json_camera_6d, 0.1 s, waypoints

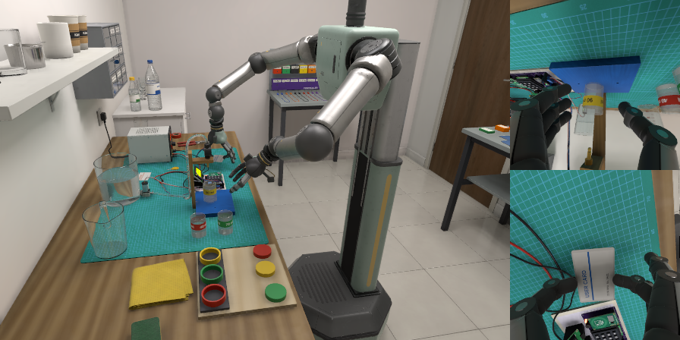R -182 -58 1682, -1 91 42, 100 5 -8, 46, tips 0 -32 129, 23 77 145, 0 31 132, -23 78 145. L -79 54 1326, -72 60 35, -8 43 -90, 69, tips 0 44 145, 23 -42 147, 0 -43 147, -23 -43 146. Base. Camera 710, 1 -91 -42
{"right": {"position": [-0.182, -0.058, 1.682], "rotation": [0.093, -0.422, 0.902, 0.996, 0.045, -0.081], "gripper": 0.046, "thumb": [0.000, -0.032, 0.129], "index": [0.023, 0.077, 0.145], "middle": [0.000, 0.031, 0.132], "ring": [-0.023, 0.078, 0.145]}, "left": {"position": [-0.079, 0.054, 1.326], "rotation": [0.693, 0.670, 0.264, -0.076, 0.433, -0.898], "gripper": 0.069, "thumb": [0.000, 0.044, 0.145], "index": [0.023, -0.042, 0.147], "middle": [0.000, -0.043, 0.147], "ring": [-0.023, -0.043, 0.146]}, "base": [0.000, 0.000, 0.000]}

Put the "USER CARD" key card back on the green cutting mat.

{"right": {"position": [-0.174, -0.087, 1.758], "rotation": [0.061, -0.424, 0.904, 0.998, 0.030, -0.053], "gripper": 0.031, "thumb": [0.000, -0.025, 0.126], "index": [0.023, 0.077, 0.145], "middle": [0.000, 0.019, 0.128], "ring": [-0.023, 0.078, 0.145]}, "left": {"position": [-0.079, 0.055, 1.326], "rotation": [0.696, 0.667, 0.266, -0.071, 0.432, -0.899], "gripper": 0.070, "thumb": [0.000, 0.044, 0.145], "index": [0.023, -0.042, 0.147], "middle": [0.000, -0.043, 0.147], "ring": [-0.023, -0.042, 0.146]}, "base": [0.000, 0.000, 0.000]}
